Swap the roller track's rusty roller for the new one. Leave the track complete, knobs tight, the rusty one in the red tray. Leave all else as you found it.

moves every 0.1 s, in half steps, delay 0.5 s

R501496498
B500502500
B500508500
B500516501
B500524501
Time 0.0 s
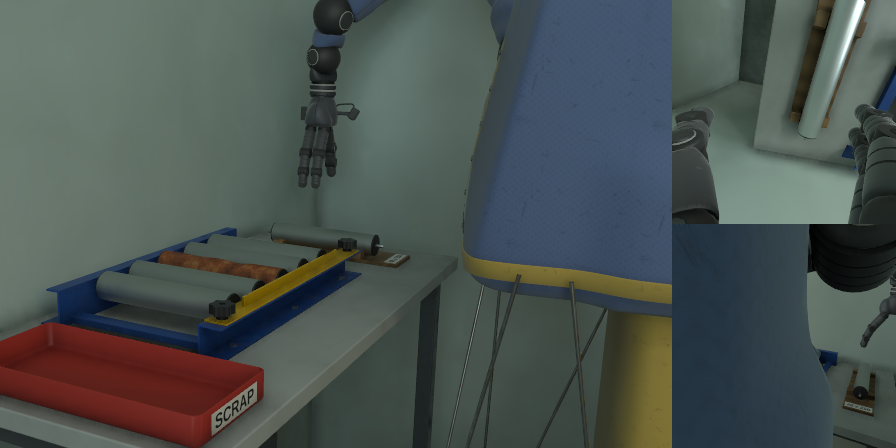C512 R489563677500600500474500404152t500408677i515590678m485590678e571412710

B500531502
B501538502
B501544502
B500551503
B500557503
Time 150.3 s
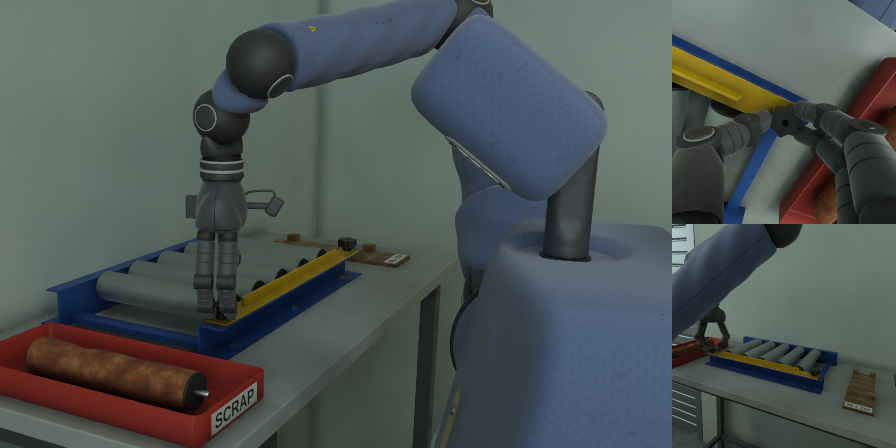C512 R460585503500600500488500401022t500476676i515519676m485521677e548480568

R498496499500596500500e496510507
R498496500502566500500i500491496m500481493
hold
hold
hold
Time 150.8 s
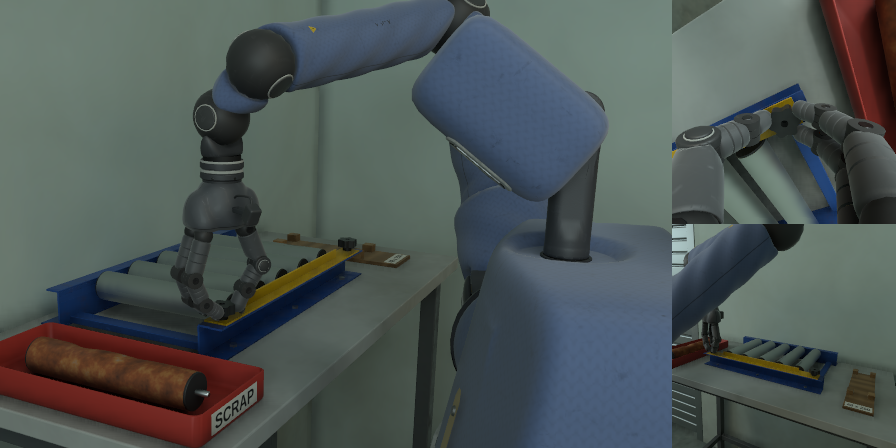C512 R460585503500600500415500447021t500476676i515517676m485522677e547481569

Rt500513495i500495498m500488496
Rt500501500i500499500m500499500
R499494502t500499500i500501500m500501500
R499494502t500498500i500503500m500502500
R499490502t500497500i500504500m500503500
R499482502t500493500i500511501m500507500
R501466506500496500500t500492500i500513501e528484489
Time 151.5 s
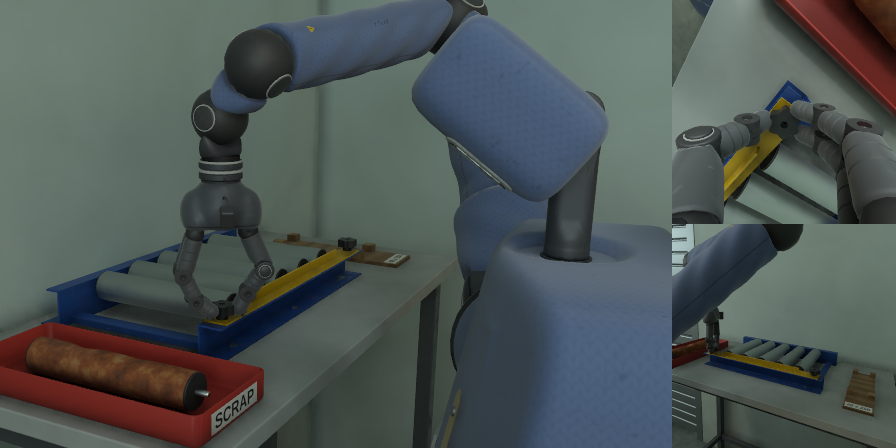C512 R460585502501600500402501481022t500476676i515516676m485524677e546482569

R507454511500486500500t500496500i500513501e546472476
R515452525500466502500i500506501e554482484
R521462542500448500500i500501500
R526480555500436500500i500499500
R527492559502430500500e551516514
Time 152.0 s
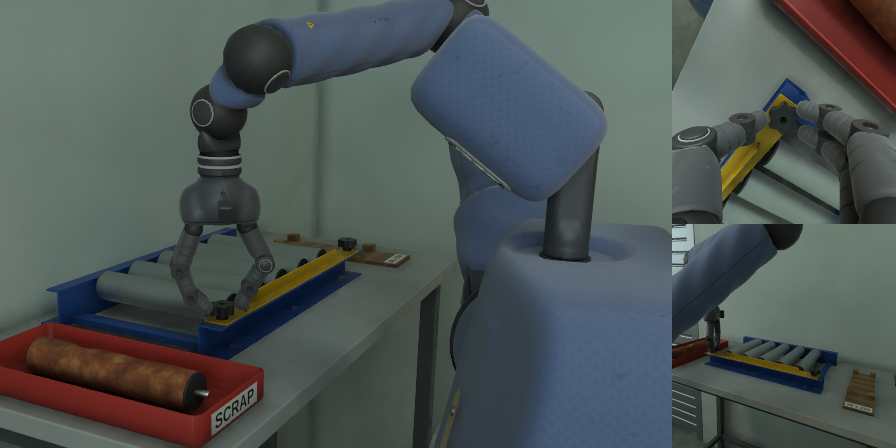C512 R460582503501600500402501482036t500469676i515525677m485529678e546481569

R527496559502426500500e564486484
R529498559502426500500e577460454
R531496558502428500500e572466457
R530496562502426500500e559484473
R529500565502426500500e549500490
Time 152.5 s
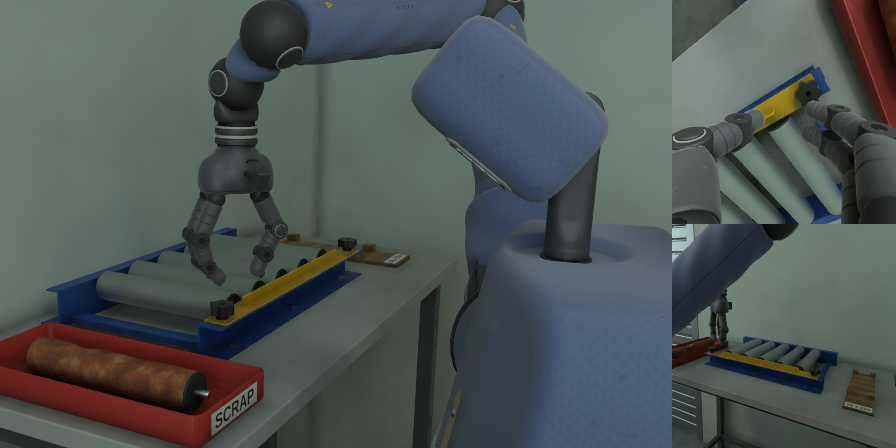C512 R464574514500600499417499444044t500466676i515533678m485532678e560478567

R528500561502426500500e543508497
R528498561502426500500e542498485
R527496559502428500500e539494482
R530496561502426501500e536500489
R530498561502426501500
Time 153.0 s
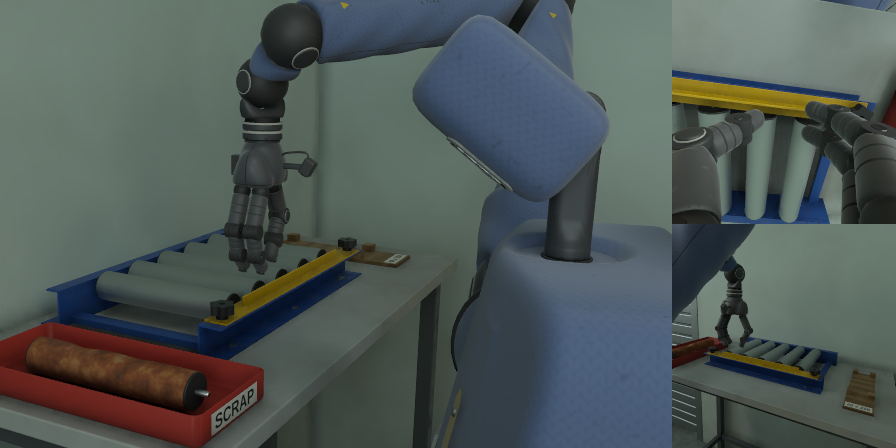C512 R472574531500600499472499404044t500466676i515533678m485532678e578473560

R528498563502426500500
R528498561504426499500
R528498561504426499500
R530498561502426500500
R530498562502424500500
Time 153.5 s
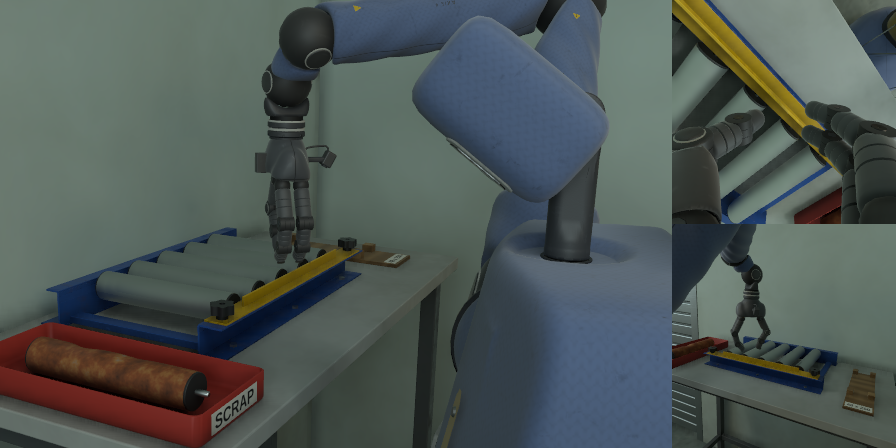C512 R479574546500600499533499406044t500466676i515533678m485532678e590474557

R531496564502422500500
R528496563502424500500
R528496563502424500500
R531498564502422500500e503486481
R530498562502424500500e501484479
